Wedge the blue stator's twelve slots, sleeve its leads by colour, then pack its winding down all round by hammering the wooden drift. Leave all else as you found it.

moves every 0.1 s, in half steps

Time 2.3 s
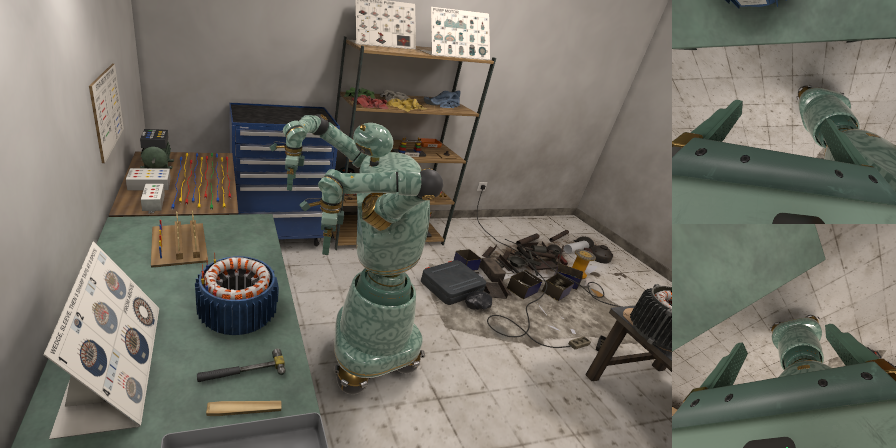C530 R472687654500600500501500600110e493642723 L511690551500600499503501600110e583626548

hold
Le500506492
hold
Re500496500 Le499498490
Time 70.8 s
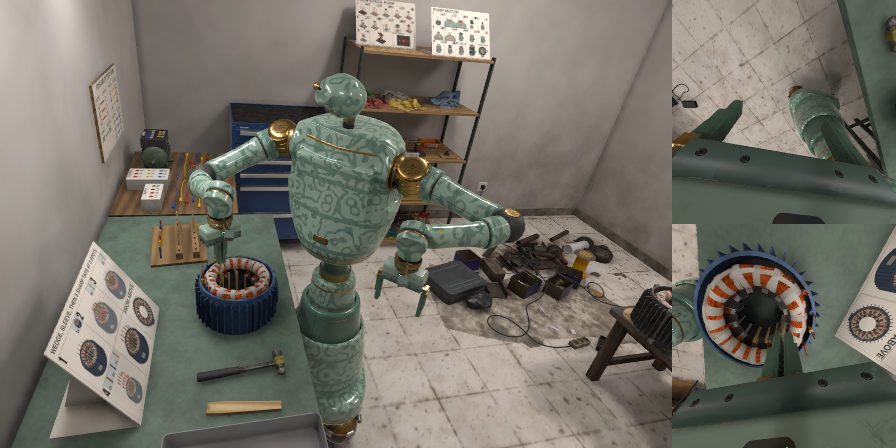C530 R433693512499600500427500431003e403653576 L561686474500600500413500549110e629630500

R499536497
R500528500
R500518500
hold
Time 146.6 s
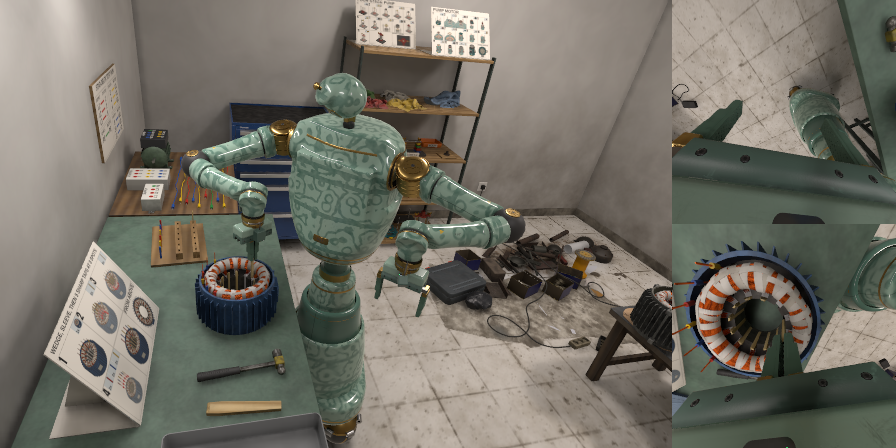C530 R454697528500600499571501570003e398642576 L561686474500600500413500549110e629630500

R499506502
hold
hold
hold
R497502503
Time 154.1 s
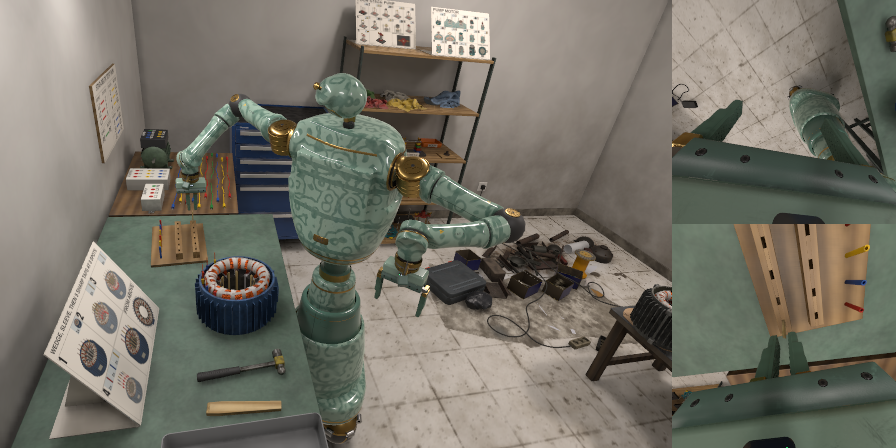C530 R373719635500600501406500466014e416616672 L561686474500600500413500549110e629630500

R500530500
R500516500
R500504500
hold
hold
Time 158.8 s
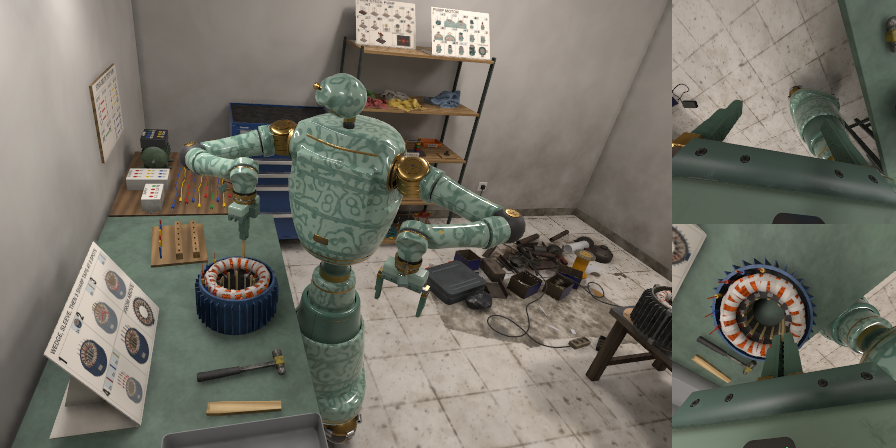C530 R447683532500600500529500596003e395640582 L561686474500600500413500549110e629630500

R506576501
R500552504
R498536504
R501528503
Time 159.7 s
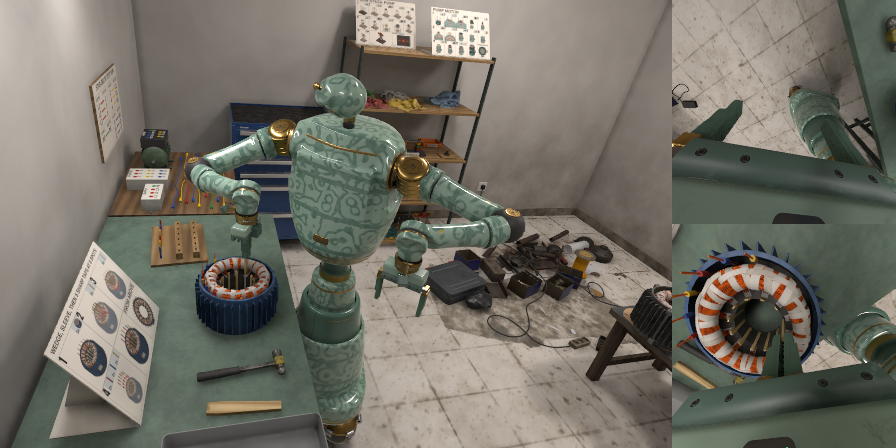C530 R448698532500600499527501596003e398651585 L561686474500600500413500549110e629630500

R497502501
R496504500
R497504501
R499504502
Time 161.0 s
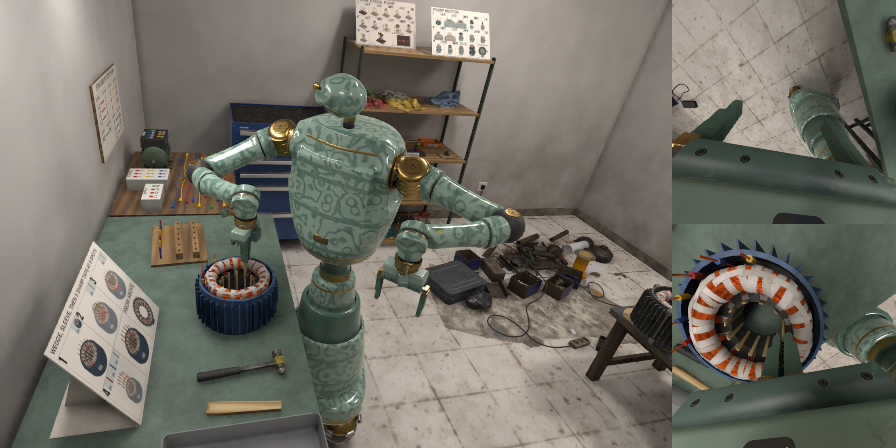C530 R448702532500600499527501596003e398654586 L561686474500600500413500549110e629630500

hold
R500528500
R498556499501500498500
R500564500
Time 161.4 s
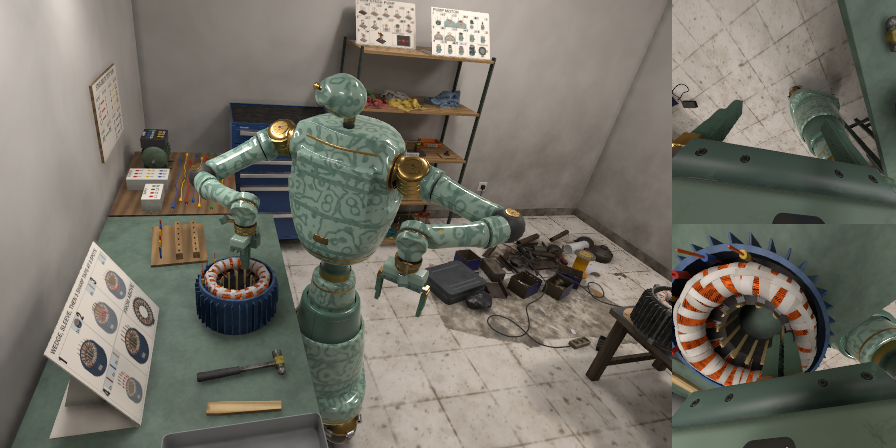C530 R448708532501600500527500596004e400658588 L561686474500600500413500549110e629630500

R499556502e519542517
R497538501500500500500e515530511
Re507512503
hold
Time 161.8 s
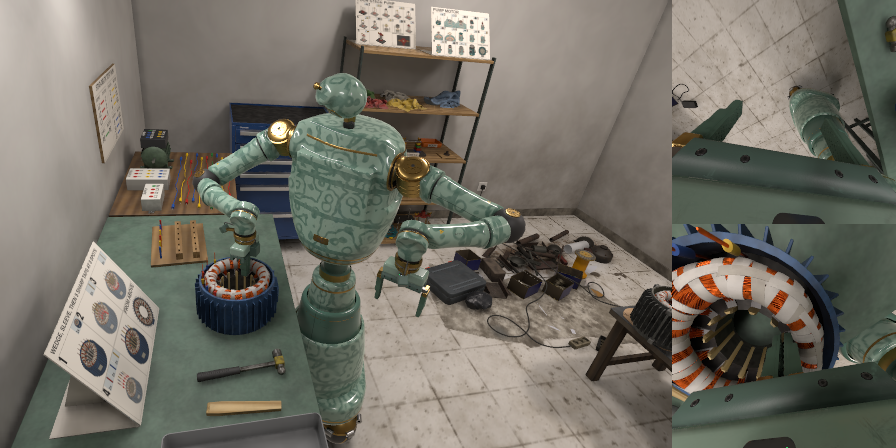C530 R448716532502600500527499596003e402663590 L561686474500600500413500549110e629630500

hold
R498500499500500500510
R498500499500500500505
R500500504
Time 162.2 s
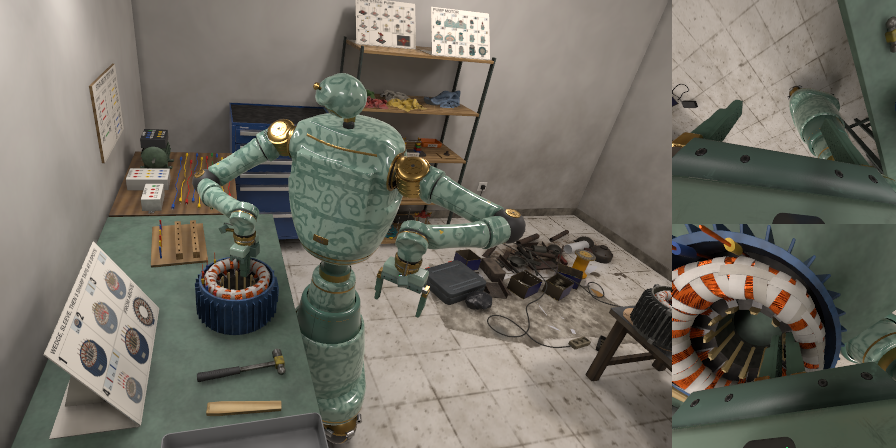C530 R448716532502600500527499596007e402664590 L561686474500600500413500549110e629630500

R499498502499500502500
hold
hold
hold
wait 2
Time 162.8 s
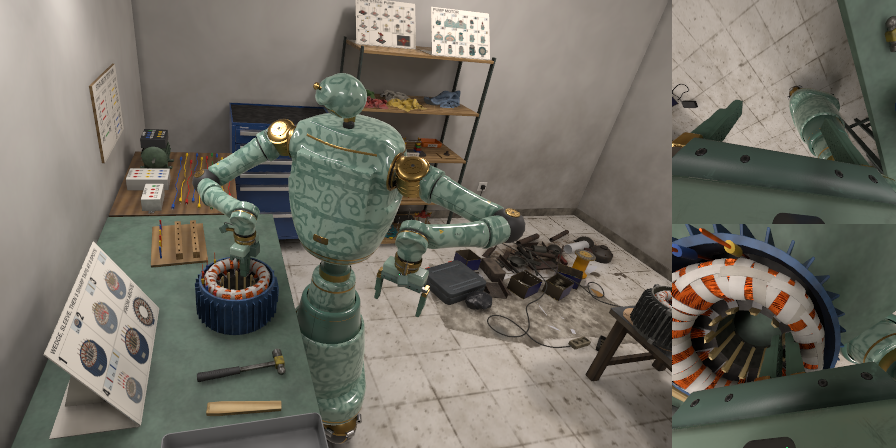C530 R448716532501600500527500596007e402663590 L561686474500600500413500549110e629630500

hold
R500476500
R499448497
R496418498500504500500
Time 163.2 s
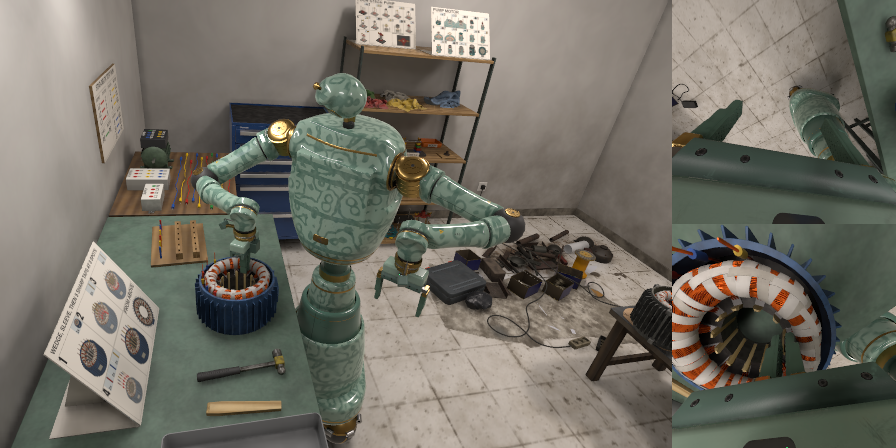C530 R448712532501600500527500596007e401660588 L561686474500600500413500549110e629630500

R488404502500512500500
R462420512502534501500
R438450521502556501500
R432478527502570501500
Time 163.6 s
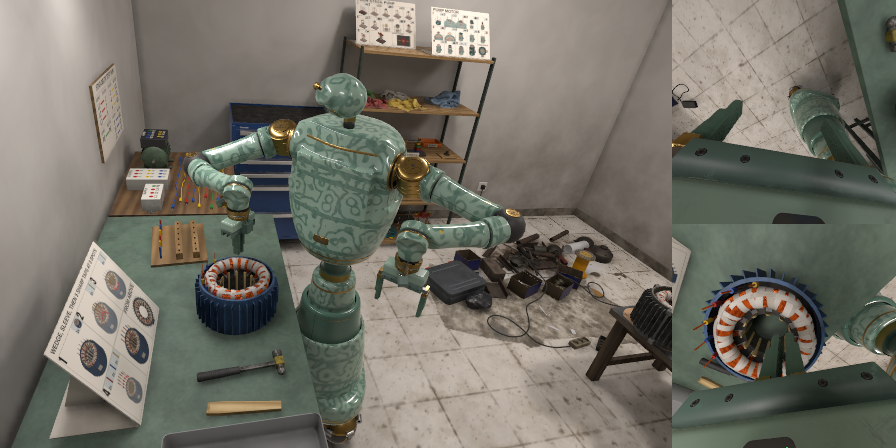C530 R440694534500600500549500587007e394647591 L561686474500600500413500549110e629630500

R438494528502578501500
R446502524503580503500
R453502523503580503500
R457502523502580501500
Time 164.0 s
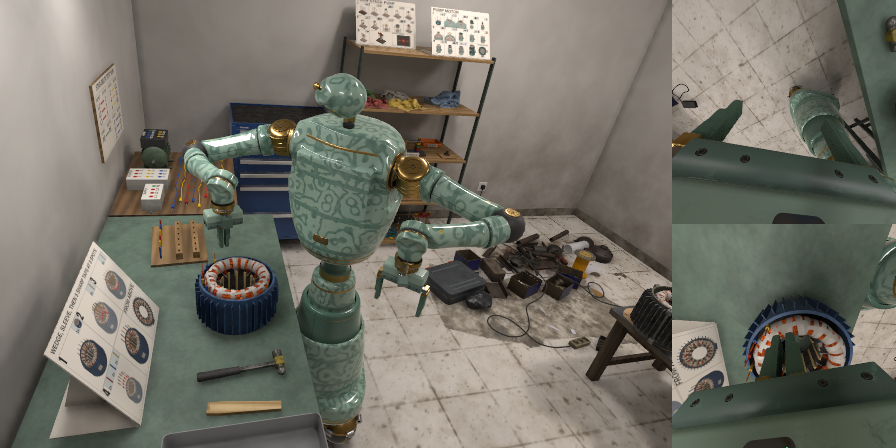C530 R428694539500600502589500546007e391642601 L561686474500600500413500549110e629630500

R457504525502580501500
R456504527502580501500
R458504527502580501500
R460506526502580501500
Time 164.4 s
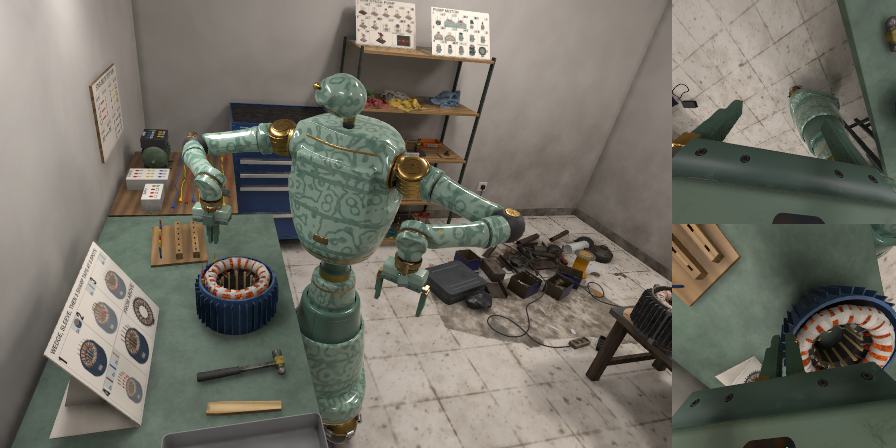C530 R420695544501600503600500495007e389638610 L561686474500600500413500549110e629630500

R462506527504580500500
R461508529503580499500
R461508529503580499500
R461508529503580499500
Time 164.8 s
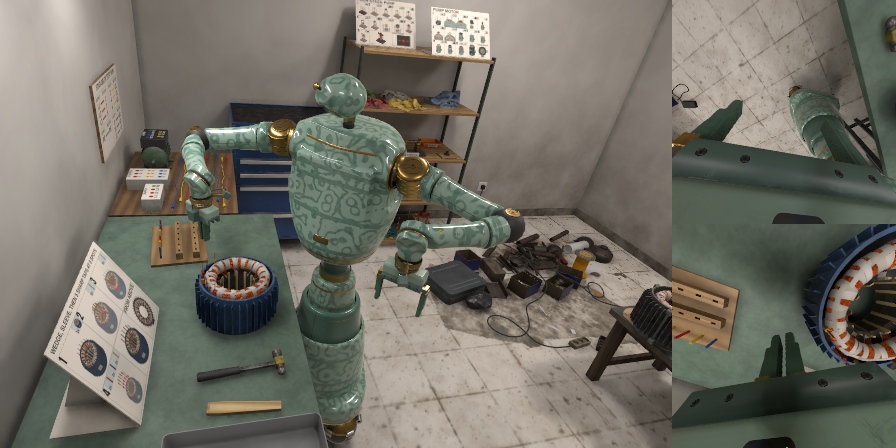C530 R410697550504600503574500433007e389635619 L561686474500600500413500549110e629630500

R463508530503578499500
R463508530501578498500
R465508531501580498500
R465510531501580498500
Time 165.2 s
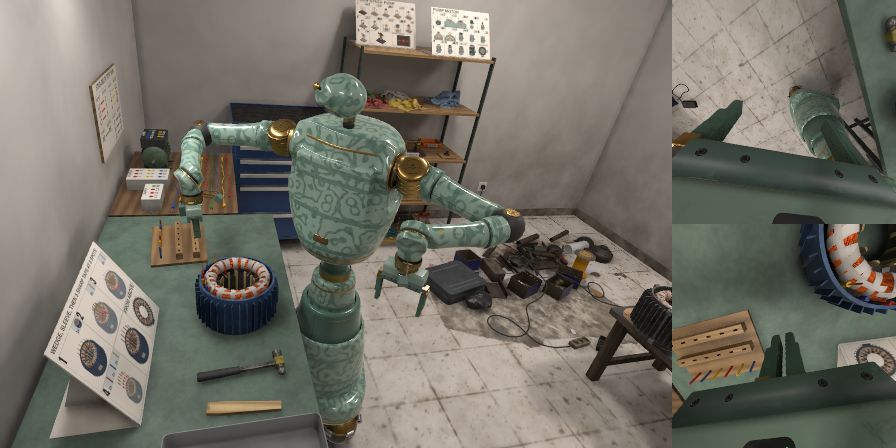C530 R402699557507600502524500403007e390633628 L561686474500600500413500549110e629630500

R465510531501580498500
R463510530500580500500
R463510530500580500500
R465510531499580497500
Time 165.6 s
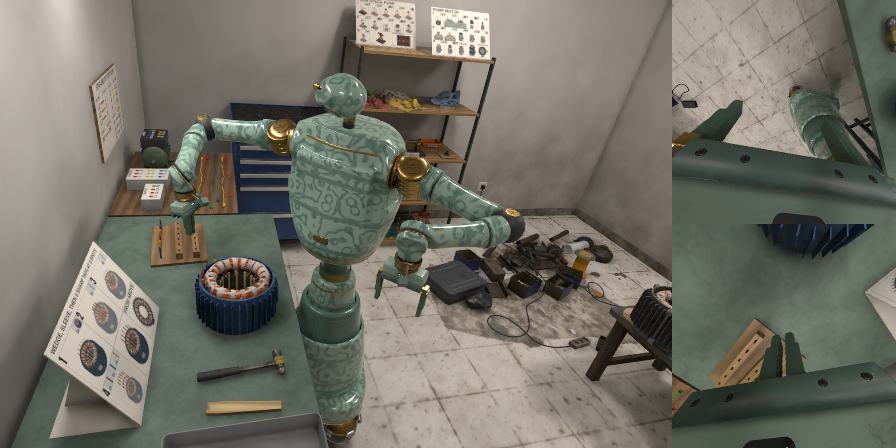C530 R395701562507600498472500404007e392630636 L561686474500600500413500549110e629630500

R463510530499578497500
R463510530498578499500
R463510530498580499500
R462510532498580499500
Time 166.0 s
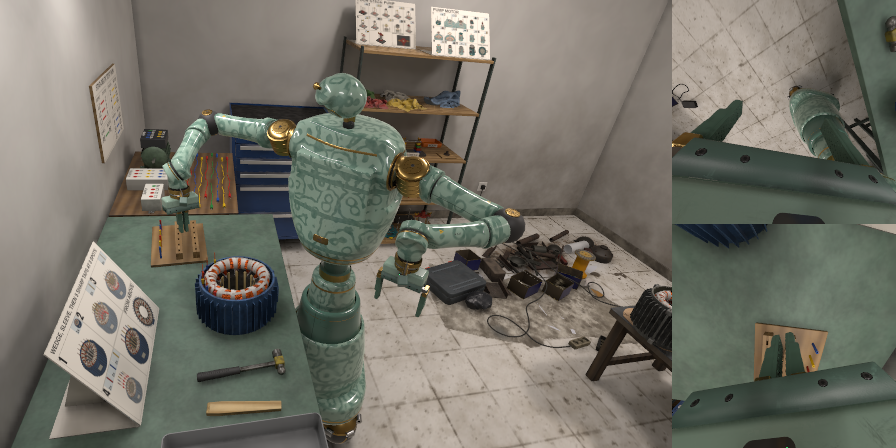C530 R386704569506600492418500442007e394626643 L561686474500600500413500549110e629630500

R463510530498580499500
R463510530498580499500
R460510531498580499500
R462510532497580501500
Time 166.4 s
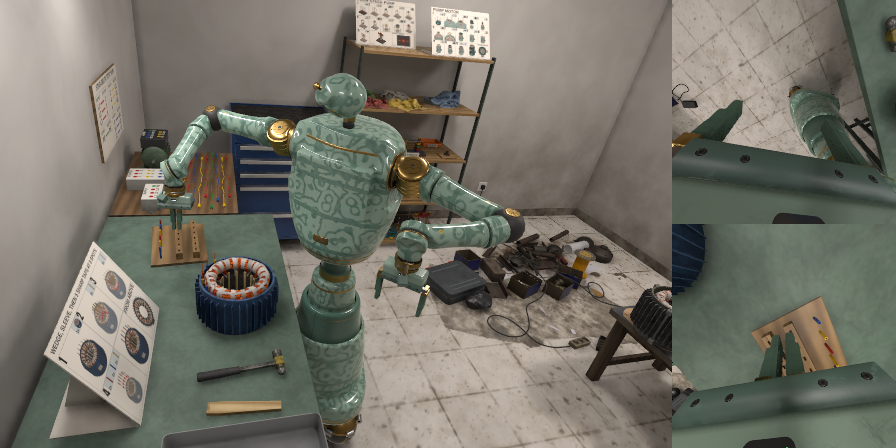C530 R378706576501599489400500498007e396623647 L561686474500600500413500549110e629630500

R461510533497580501500
R461510533497580501500
R458510536497580501500
R452512540499580502500
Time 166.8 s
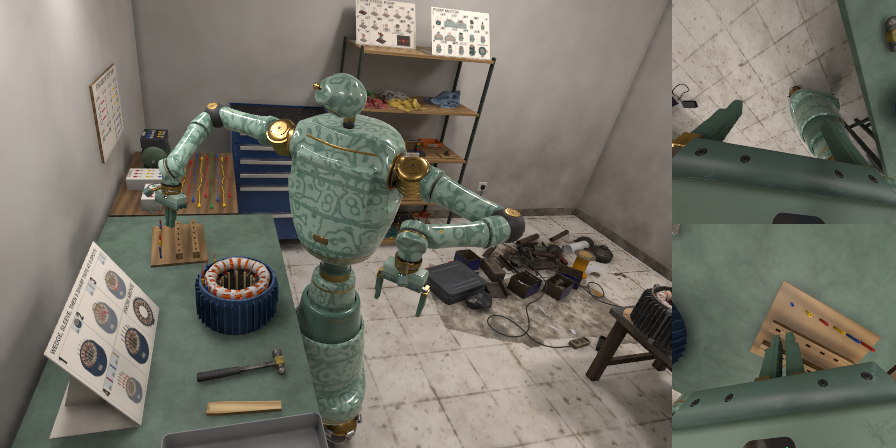C530 R369709583493599489417500555007e397621650 L561686474500600500413500549110e629630500

R445518546499578502500
R438536554499568502500
R439554556499552502500
R458566536499528502500
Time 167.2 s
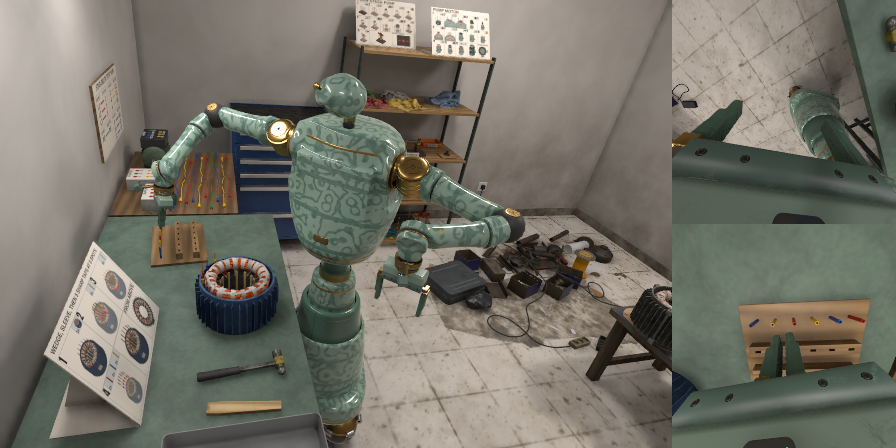C530 R356716594487599493454500589007e397622649 L561686474500600500413500549110e629630500

R482566516499510502500
R496542505
hold
hold
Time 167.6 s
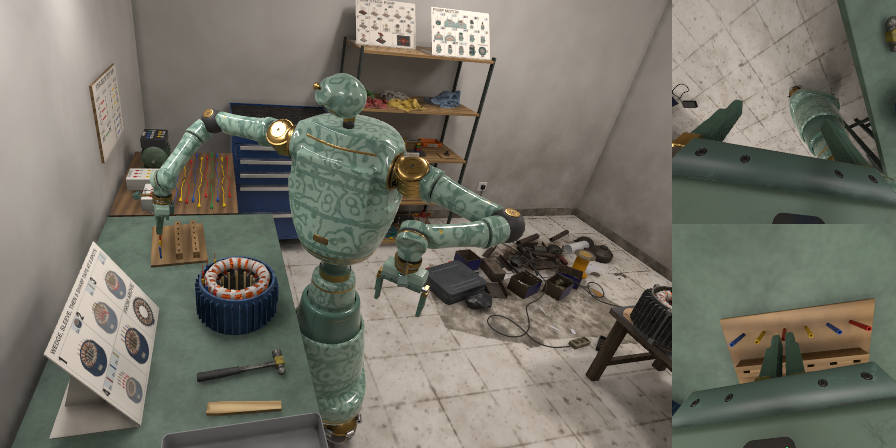C530 R354726596487599494458500591007e396626646 L561686474500600500413500549110e629630500

hold
hold
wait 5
R501504498500500500514
R501510498
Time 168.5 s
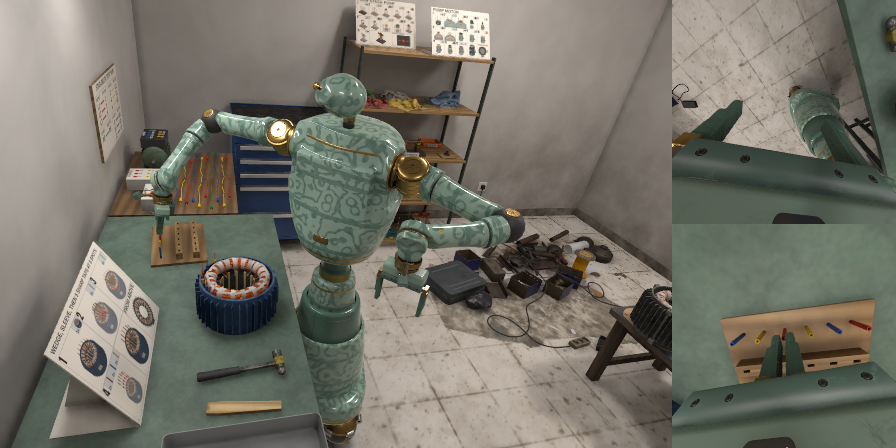C530 R354726596486599494458500591012e395626646 L561686474500600500413500549110e629630500

R500518500
R499522502
R502524501
R502524501
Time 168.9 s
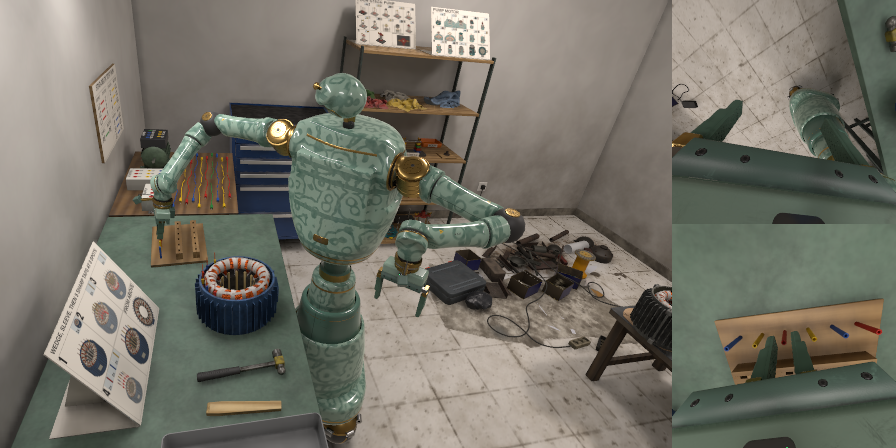C530 R354730596487599494458500591021e395629644 L561686474500600500413500549110e629630500

R500514500
R500504500
hold
hold
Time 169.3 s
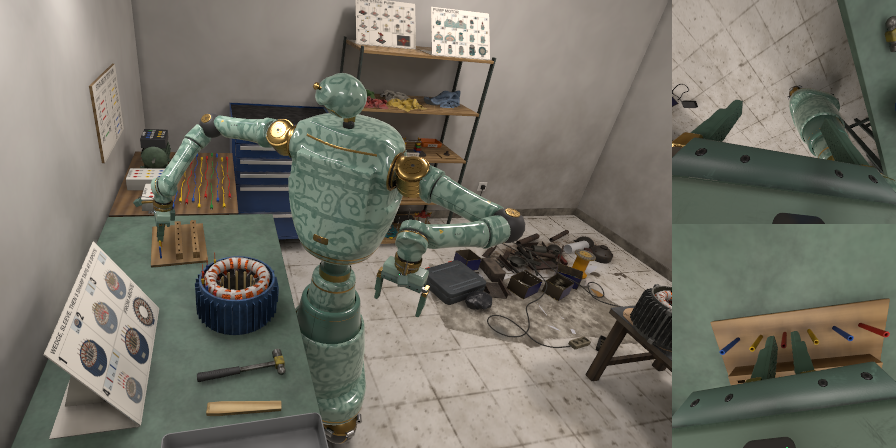C530 R354732596486599494458500591021e394630643 L561686474500600500413500549110e629630500

R500500500500500500479
hold
hold
hold
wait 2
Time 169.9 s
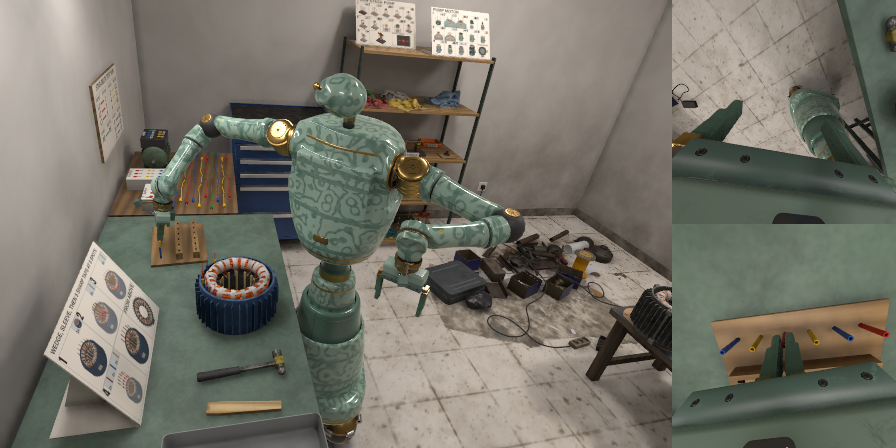C530 R354732596487599494458500591006e394630643 L561686474500600500413500549110e629630500

R500490500
R500478500
R502466501
R504454500
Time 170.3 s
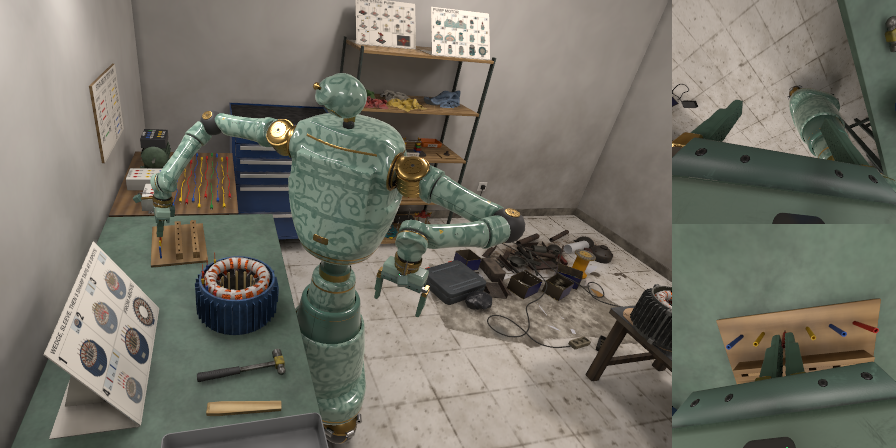C530 R354728596486599494458500591006e395627645 L561686474500600500413500549110e629630500

R513432490
R525412478
R551418457501498498500e511480524
R575432437
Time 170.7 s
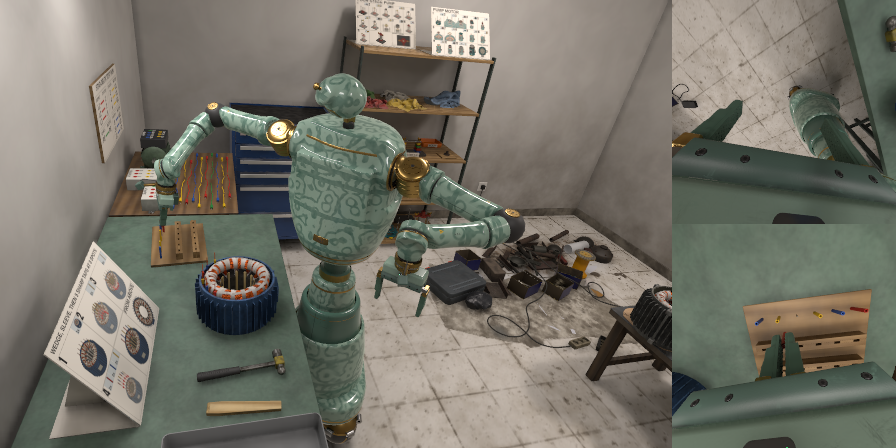C530 R362710589486599494457500590006e398621650 L561686475500600500413500549110e629630500

R589446425501496498500
R593452422
R593456421501496498500
R593456421
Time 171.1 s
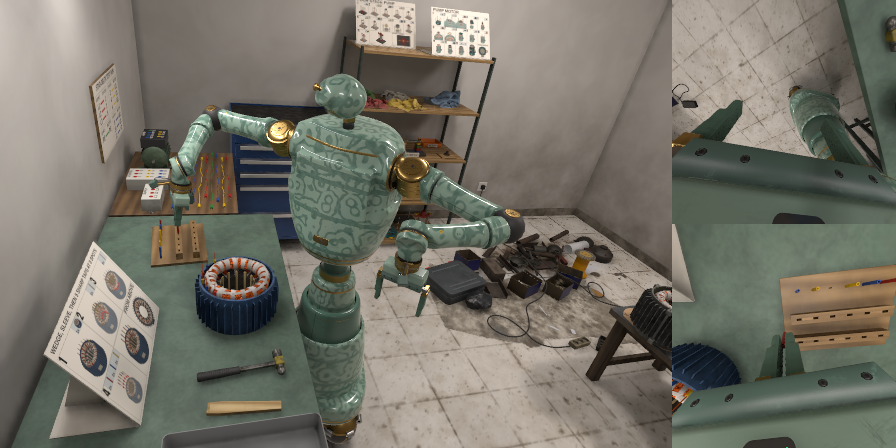C530 R382700572487599494455500589006e396624647 L561686474500600500413500549110e629630500

R593456421498496499500
R593456421498496499500e475528432
R590458419500496500500e474526410
R586460413500496500500e476530394
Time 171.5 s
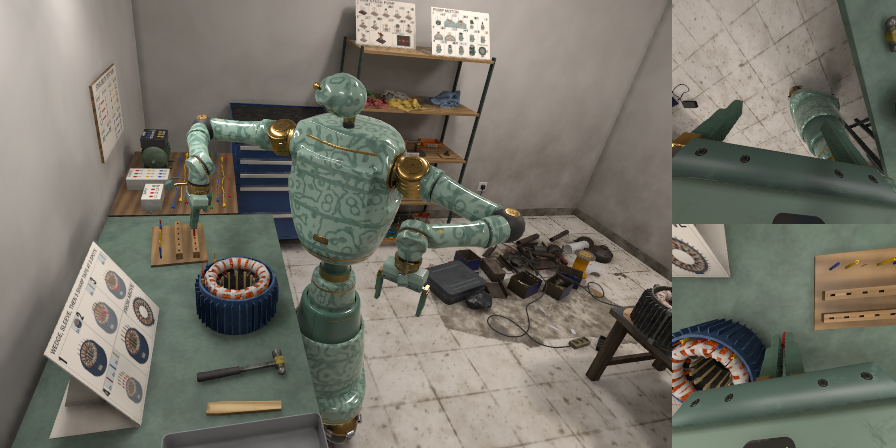C530 R399691557487599493453500588006e391630632 L561685474500600500413500549110e629630500

R582468407501496498500e483530379
R575474402501496498500
R568480394
R561486389500498500500
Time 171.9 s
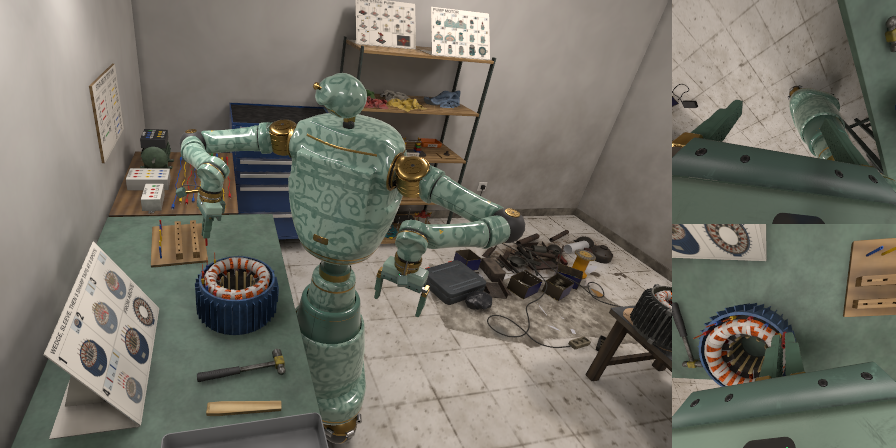C530 R417685533487599493450499587006e389635605 L561686474500600500413500549110e629630500

R555492384497496501500
R549496382497496501500
R545500380
R544502384
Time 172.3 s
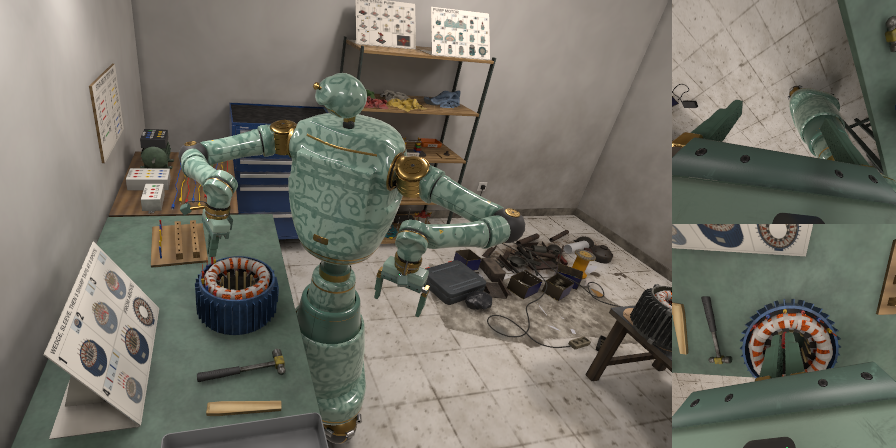C530 R428685508487599494449499586006e397635577 L561686474500600500413500549110e629630500

R537512405
R525520432
R511516465
R502506490
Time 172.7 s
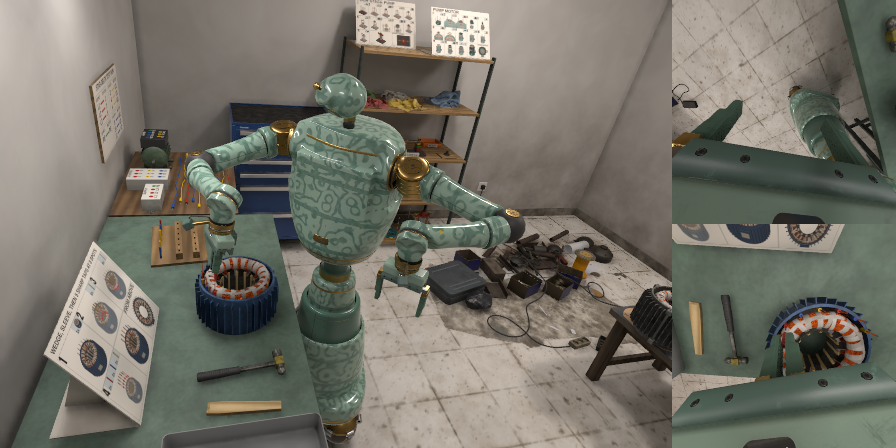C530 R433687495487599493449499586006e405637564 L561686474500600500413500549110e629630500

hold
hold
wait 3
R499500502
R498500504
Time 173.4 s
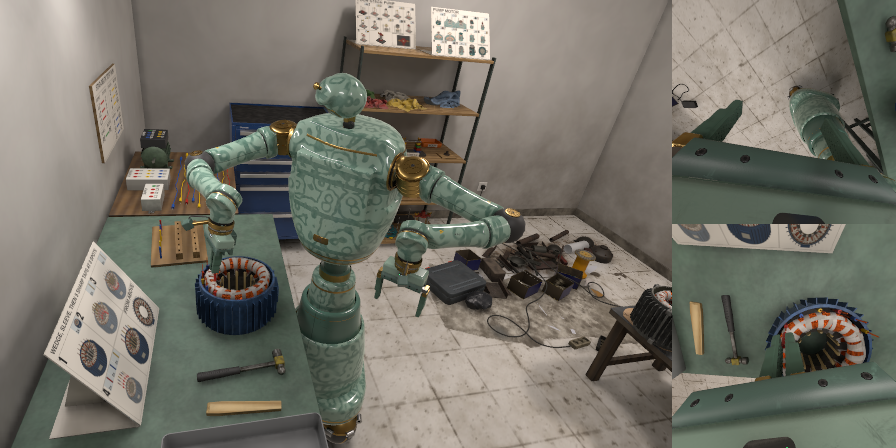C530 R433687496487599492448500586006e405637564 L561686474500600500413500549110e629630500

hold
hold
hold
R497506501e501514503
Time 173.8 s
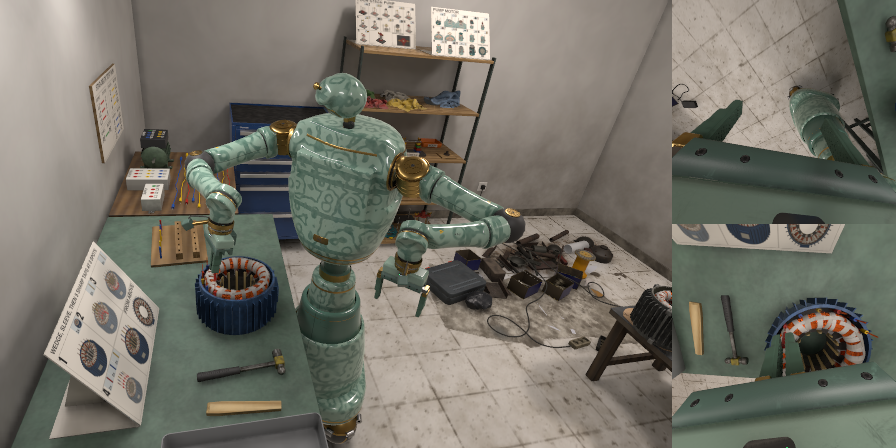C530 R433688496487599492448500586006e405638564 L561686474500600500413500549110e629630500

R497514503e500518504
R497512501
R498506499
R502508501
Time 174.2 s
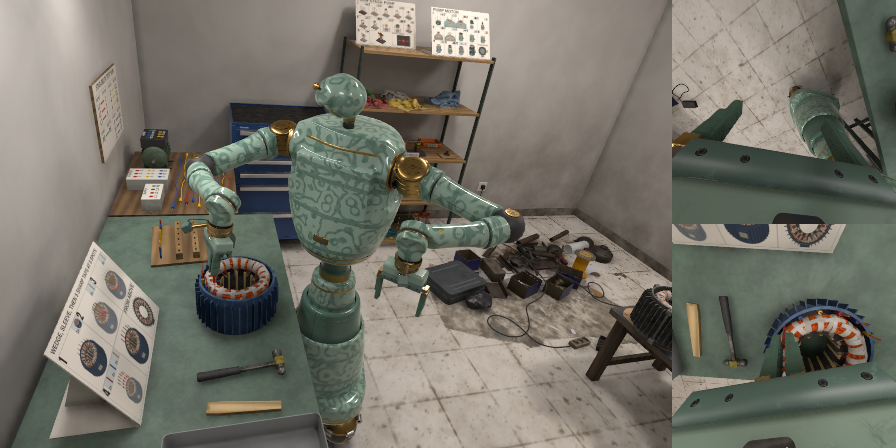C530 R432690496487599492448500586006e405640565 L561686474500600500413500549110e629630500

R501514503
R499522502
R497530501501500498500
R499532502
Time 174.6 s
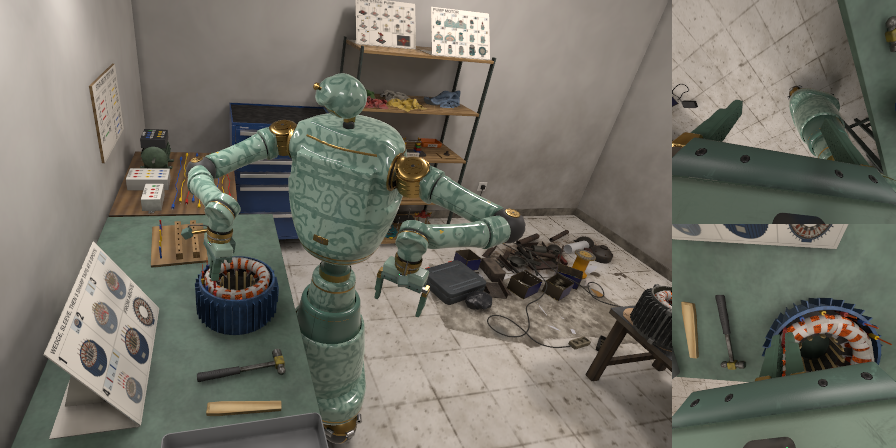C530 R432694496488599492448500586006e406643565 L561686474500600500413500549110e629630500

R499530502
R499518502
hold
hold
hold
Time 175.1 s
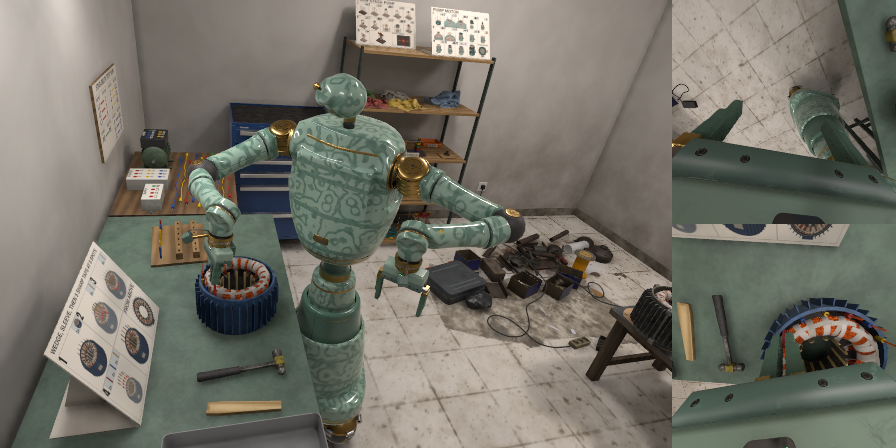C530 R432698496488599492448500586006e406645566 L561686474500600500413500549110e629630500

R499504502500500500514
hold
hold
hold
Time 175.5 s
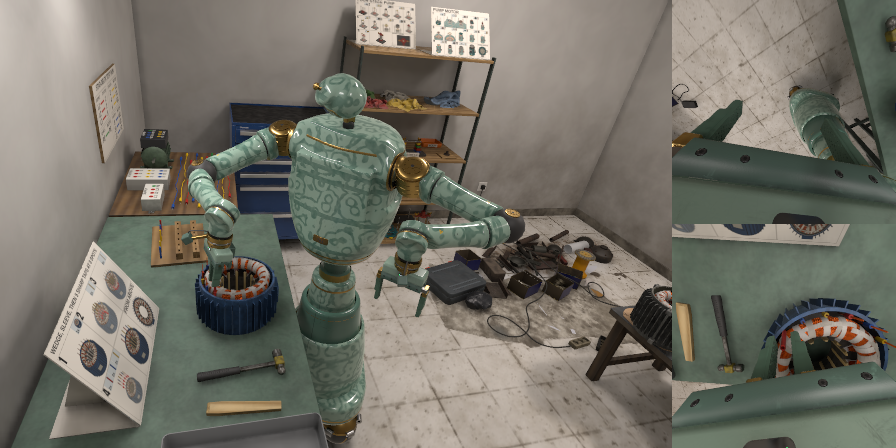C530 R432699496488599492449500586020e406645566 L561686474500600500413500549110e629630500

hold
hold
hold
hold
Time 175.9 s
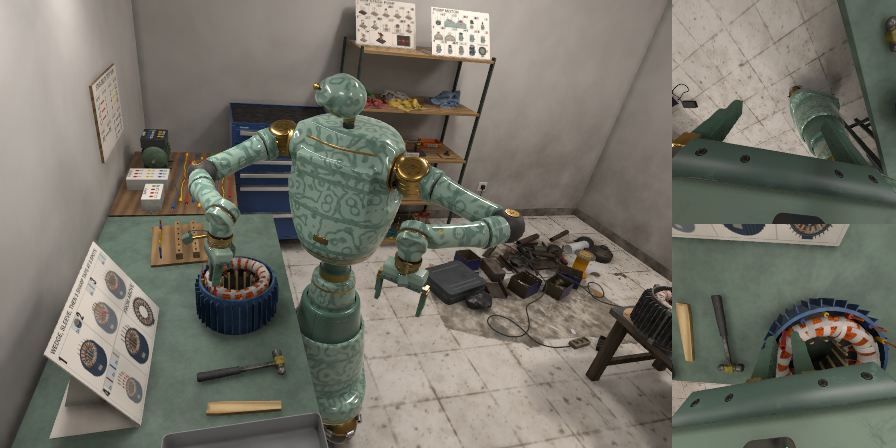C530 R432699496488599492449500586020e406645566 L561686474500600500413500549110e629630500

hold
R502498501
hold
hold
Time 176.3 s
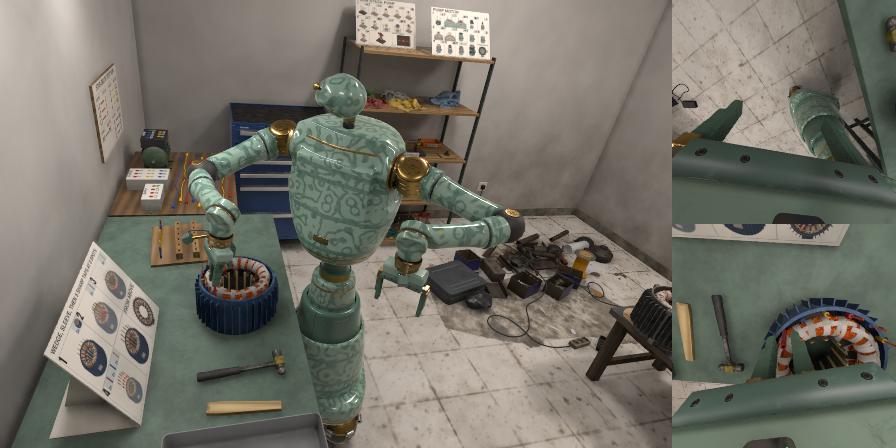C530 R432698496488599492449500586020e406645566 L561686474500600500413500549110e629630500

hold
hold
R500476500
R498456504
R491452525
